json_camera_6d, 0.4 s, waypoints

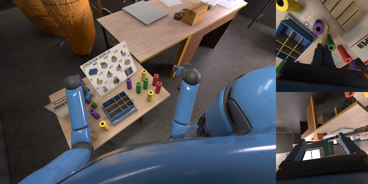R 281 -147 743, 17 -37 92, -98 -18 11, 94. L -320 60 769, -3 45 89, -93 -33 14, 7. Base. Camera 1755, 0 -51 -86
{"right": {"position": [0.281, -0.147, 0.743], "rotation": [-0.120, 0.914, 0.388, -0.978, -0.175, 0.109], "gripper": 0.094}, "left": {"position": [-0.320, 0.060, 0.769], "rotation": [-0.357, 0.829, -0.431, -0.934, -0.331, 0.137], "gripper": 0.007}, "base": [0.000, 0.000, 0.000]}

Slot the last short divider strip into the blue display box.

{"right": {"position": [0.281, -0.146, 0.742], "rotation": [-0.120, 0.914, 0.388, -0.979, -0.175, 0.108], "gripper": 0.094}, "left": {"position": [-0.265, 0.045, 0.779], "rotation": [-0.064, 0.890, -0.451, -0.998, -0.062, 0.019], "gripper": 0.000}, "base": [0.000, 0.000, 0.000]}
